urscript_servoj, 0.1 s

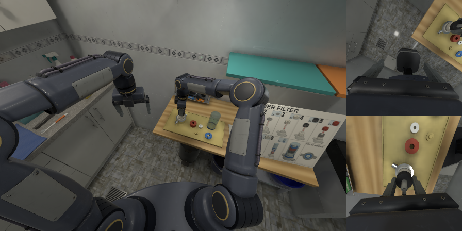R joints 2 50 24 74 -40 71 -42, 568 -126 98, 0 0 -100, -97 26 0, 43. L joints -27 19 -2 88 -18 82 29, 431 115 273, 0 0 -100, 0 -100 0, 110. Torso joints 520. Base. Camera 50 -9 680, 64 -8 -76, -12 -99 0
servoj([0.0339, 0.8649, 0.4232, 1.2858, -0.7029, 1.2348, -0.7365]) # right
rq_move(156) # right
servoj([-0.4670, 0.3299, -0.0285, 1.5357, -0.3097, 1.4361, 0.5062]) # left
rq_move(0) # left
set_torso([0.520])
set_base([0.000, 0.000, 0.0000])

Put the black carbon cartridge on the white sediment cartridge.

servoj([0.0336, 0.8651, 0.4231, 1.2861, -0.7034, 1.2337, -0.7362]) # right
rq_move(125) # right
